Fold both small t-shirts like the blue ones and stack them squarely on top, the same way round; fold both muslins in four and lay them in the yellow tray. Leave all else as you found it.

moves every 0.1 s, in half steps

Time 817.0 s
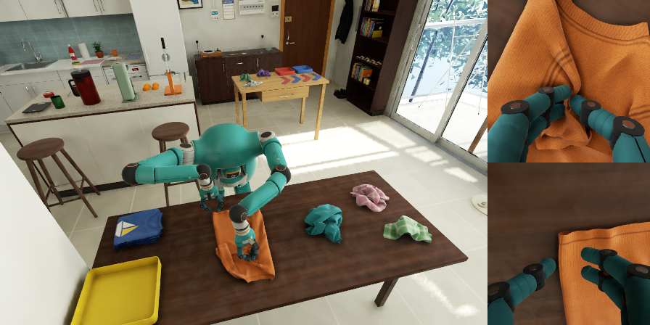C536 R452720470509600502598491520027t500477645i512521647m488521646e373657462 L495731407516598486418505443000t500509646i512495647m488491647e534675473

Lt500494499i500505499m500507499
Lt500493499m500507499
Lt500498499m500507499
Lt500494498i500506498m500505498
Lt500490495i500509496m500509496
Lt500485493i500512495m500511494
Lm500512494
hold
hold
Lm500511495
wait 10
L505486498499504502500
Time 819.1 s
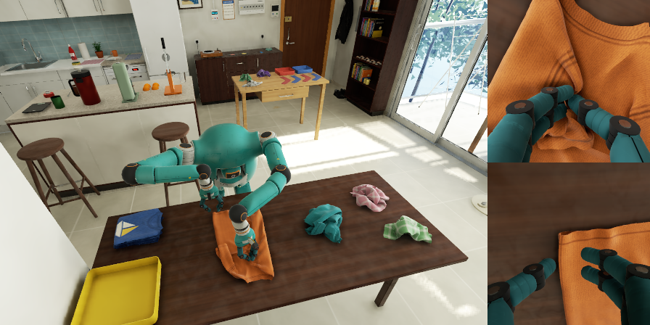C536 R452720470509600502598491520027t500477645i512521647m488521646e373657462 L495731407515598486418505443000t500508647i512497648m488494648e534675473

L513470498496506503500
L517462498496506503500
L516462500496506503500
L516462500498508504500
L517464498498508504500
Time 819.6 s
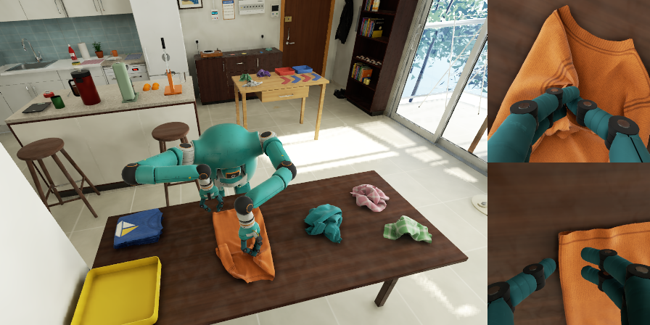C536 R452720470509600502597491520027t500477645i512521647m488521646e373657462 L499721407512598482414501449000t500506646i512503645m488493648e541670474

L526468498496506503500
L534472500496506503500
L538474502497508505500
L538474502497508505500
L538474502495508504500
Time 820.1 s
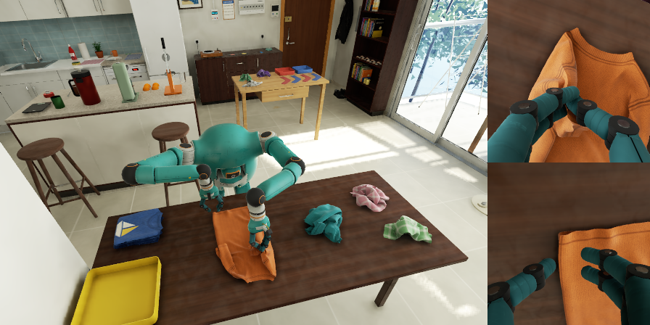C536 R452720470509600502598491520027t500477645i512521647m488521646e373657462 L508713407507597478411496455000t500506646i512503645m488493648e551667477

L538476502496508503500
L542484503499506502500
L545492504500506500500
L547494505501506498500
L545496504501506498500
